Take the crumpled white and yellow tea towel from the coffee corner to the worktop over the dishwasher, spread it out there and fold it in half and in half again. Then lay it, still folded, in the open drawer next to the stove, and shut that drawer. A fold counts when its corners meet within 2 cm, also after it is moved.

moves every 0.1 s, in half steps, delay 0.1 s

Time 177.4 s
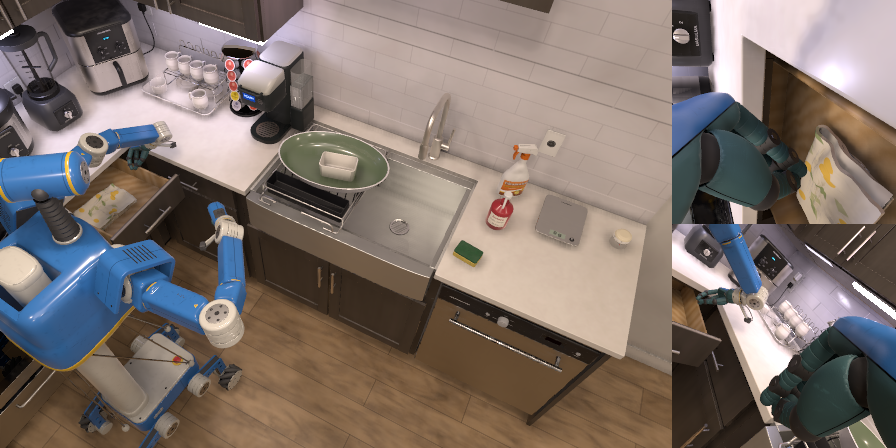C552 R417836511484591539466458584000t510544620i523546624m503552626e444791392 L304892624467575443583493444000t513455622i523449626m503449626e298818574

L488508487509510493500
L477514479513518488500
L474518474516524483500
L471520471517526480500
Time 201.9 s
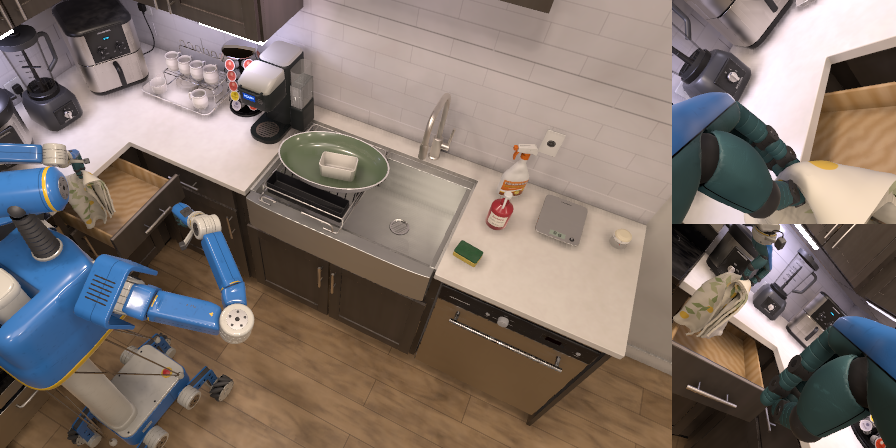C552 R386841513472591531439458567000t509543620i523546624m503552627e447826409 L279848575500600500530500404005t510467625i521448625m508445626e211778520

hold
hold
hold
hold
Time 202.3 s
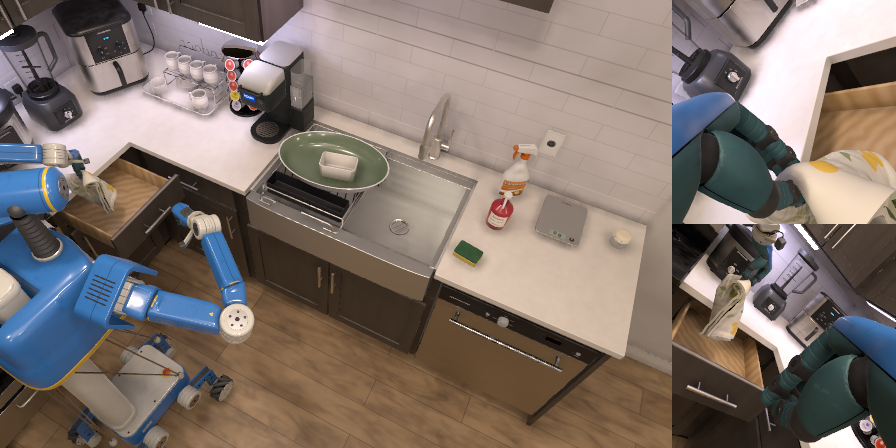C552 R386841512472591531439458567000t509543620i523546624m503552627e447826409 L279848574500600500530500404005t510467625i521448625m508445626e211778520

hold
hold
hold
hold
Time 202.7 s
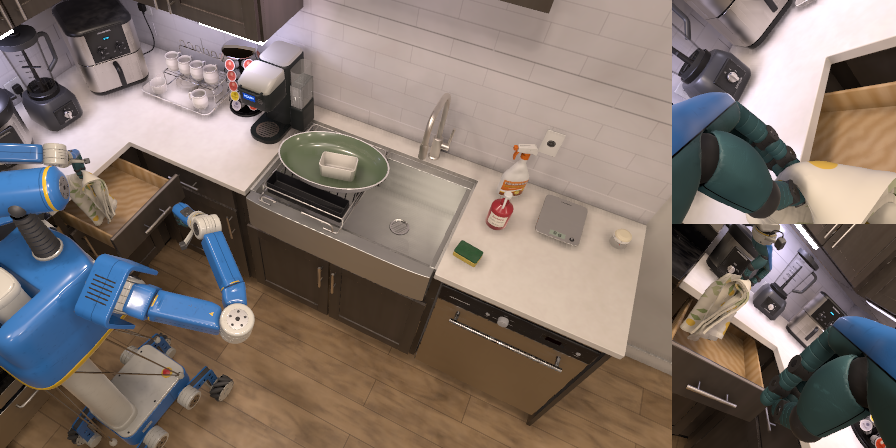C552 R386841513472591531439458567000t509543620i523546624m503552627e447826409 L279848575500600500530500404005t510467625i521448625m508445626e211778520

hold
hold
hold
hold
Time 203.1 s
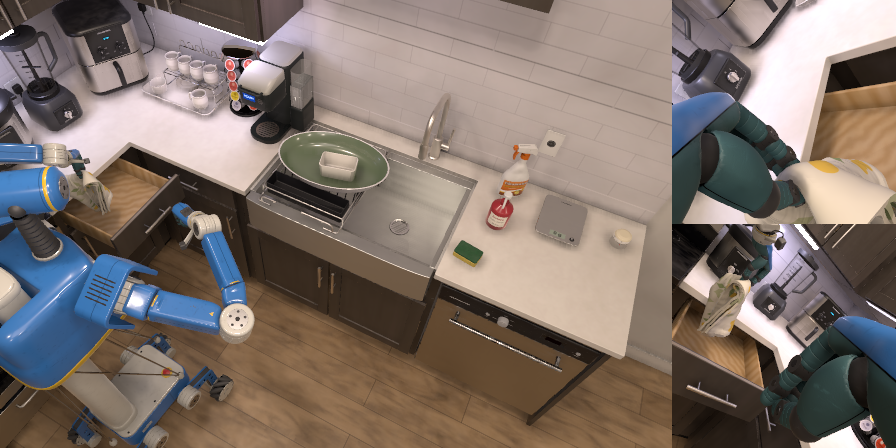C552 R386841513472591531439458567000t509543620i523546624m503552627e447826409 L279848575500600500530500404005t510467625i521448625m508445626e211778520

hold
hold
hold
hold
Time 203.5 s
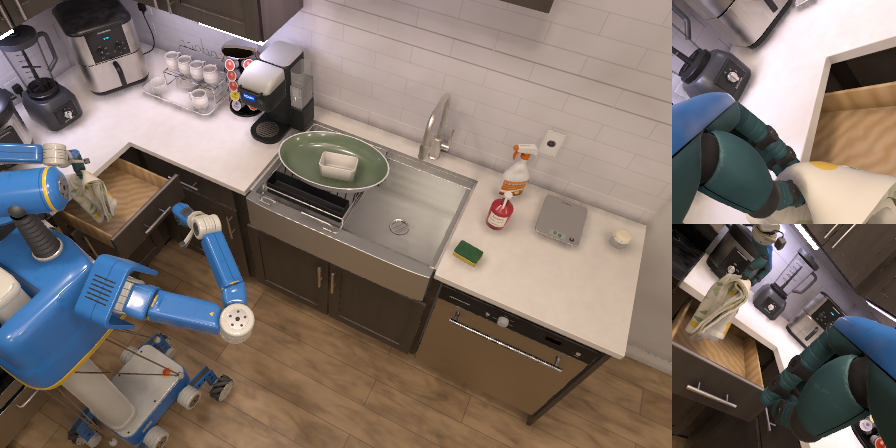C552 R386841512472591531439458567000t509543620i523546624m503552627e447826409 L279848575500600500530500404005t510467625i521448625m508445626e211778520

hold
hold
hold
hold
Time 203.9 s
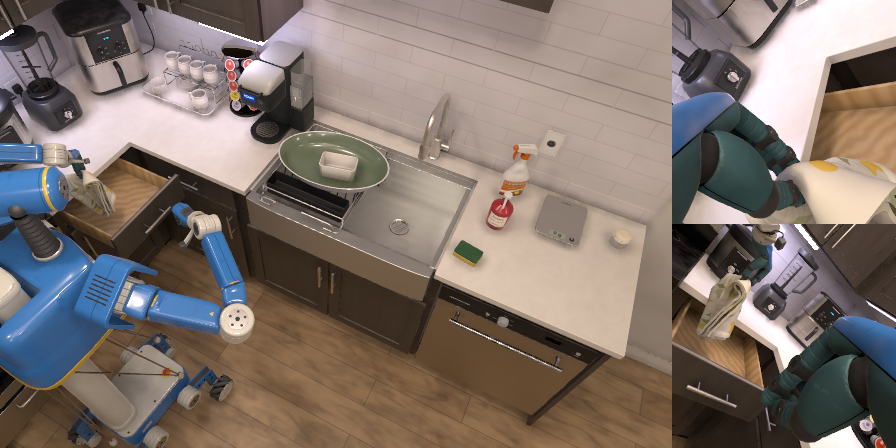C552 R386841513472591531439458567000t509543620i523546624m503552627e447826409 L279848575500600500530500404005t510467625i521448625m508445626e211778520

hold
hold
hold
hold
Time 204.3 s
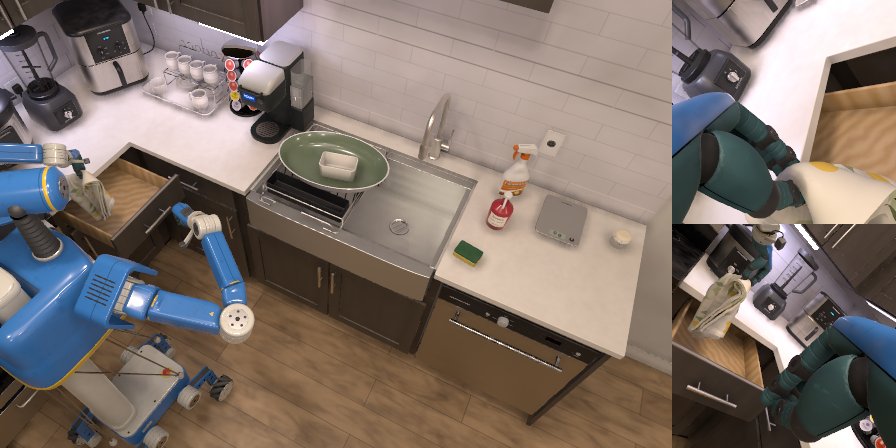C552 R386841513472591531439458567000t509543620i523546624m503552627e447826409 L279848575500600500530500404005t510467625i521448625m508445626e211778520

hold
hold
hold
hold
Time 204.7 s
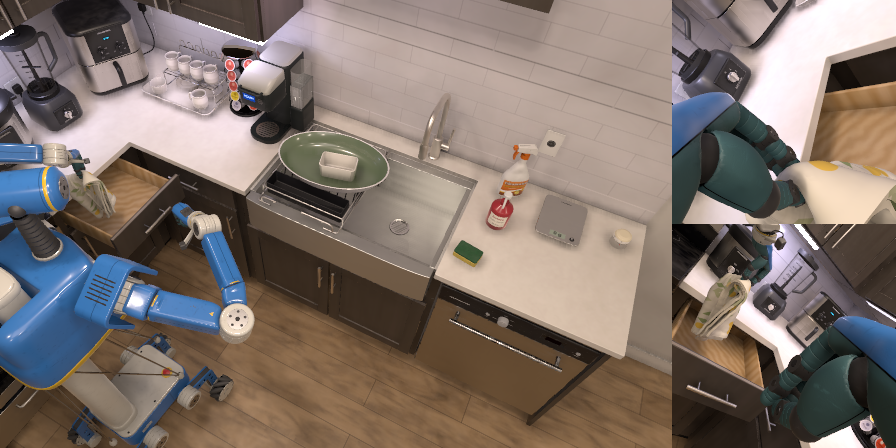C552 R386841513472591531439458567000t509543620i523546624m503552627e447826409 L279848575500600500530500404005t510467625i521448625m508445626e211778520

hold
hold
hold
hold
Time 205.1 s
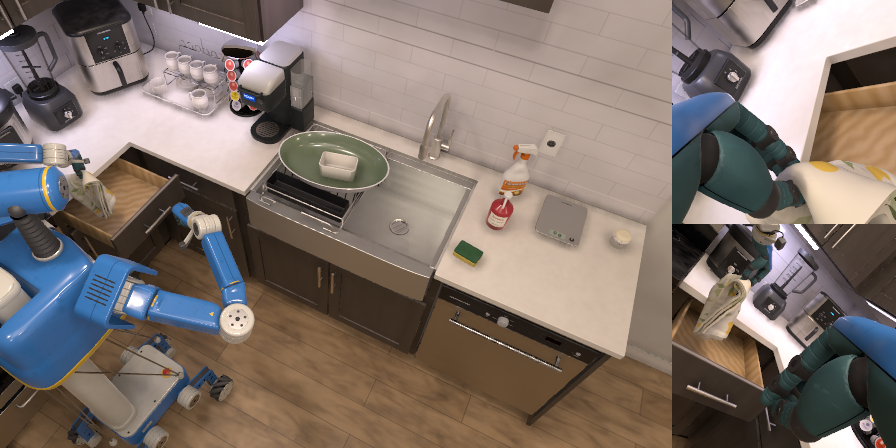C552 R386841513472591531439458567000t509543620i523546624m503552627e447826409 L279848575500600500530500404005t510467625i521448625m508445626e211778520

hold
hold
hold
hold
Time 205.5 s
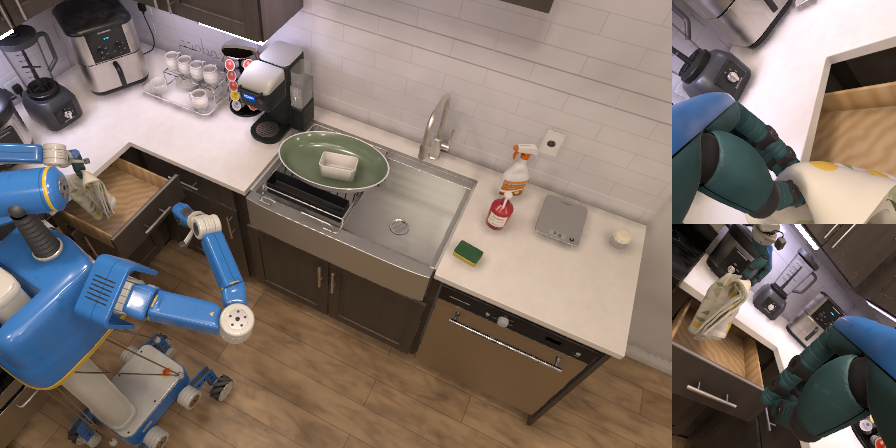C552 R386841513472591531439458567000t509543620i523546624m503552627e447826409 L279848575500600500530500404005t510467625i521448625m508445626e211778520

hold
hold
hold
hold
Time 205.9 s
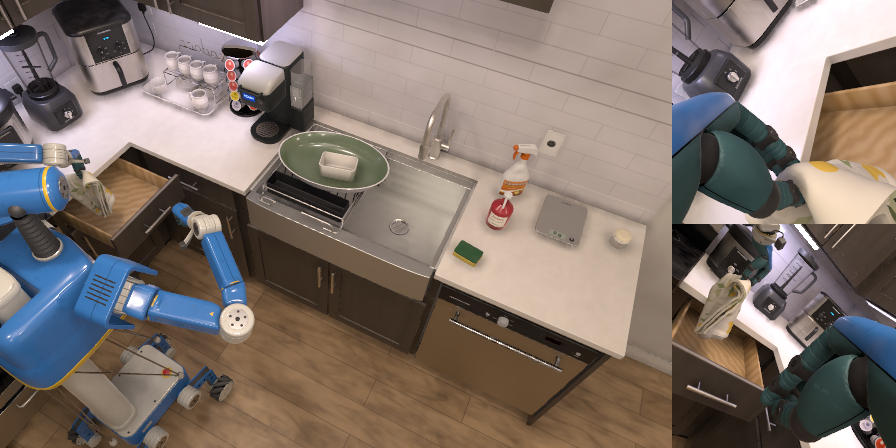C552 R386841513472591531439458567000t509543620i523546624m503552627e447826409 L279848575500600500530500404005t510467625i521448625m508445626e211778520

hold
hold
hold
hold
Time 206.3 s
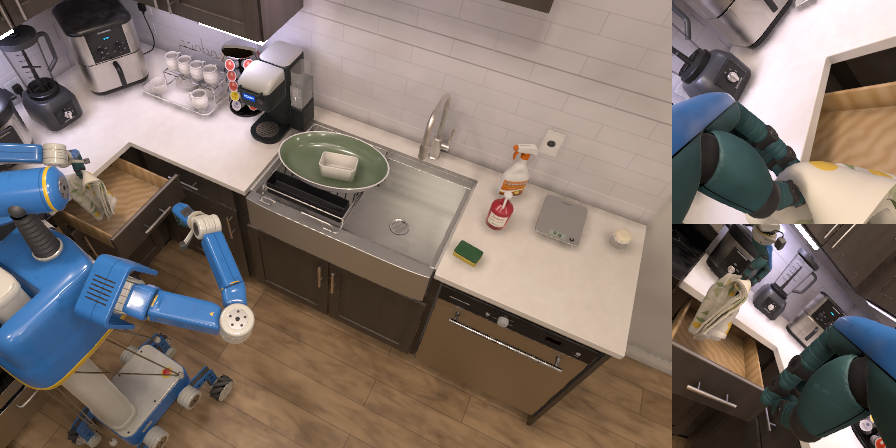C552 R386841513472591531439458567000t509543620i523546624m503552627e447826409 L279848575500600500530500404005t510467625i521448625m508445626e211778520

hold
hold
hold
Rm501497499
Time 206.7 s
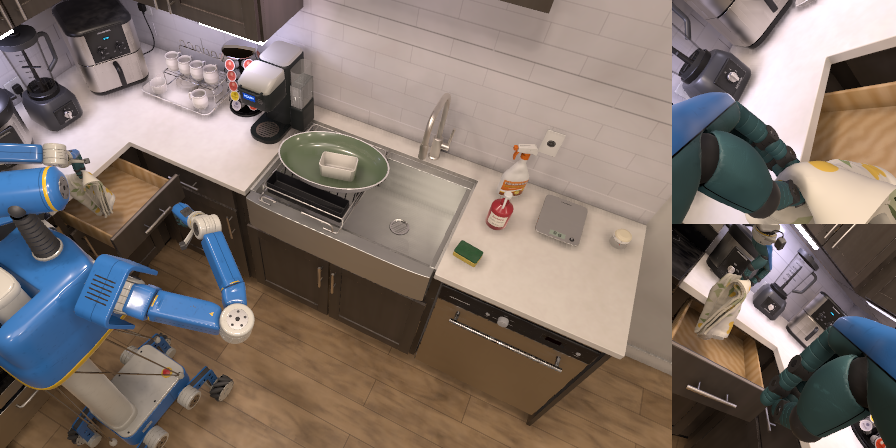C552 R386841513472591531439458567000t509543620i523546624m503552627e447826409 L279848575500600500530500404005t510467625i521448625m508445626e211778520

hold
hold
hold
Rm500498498
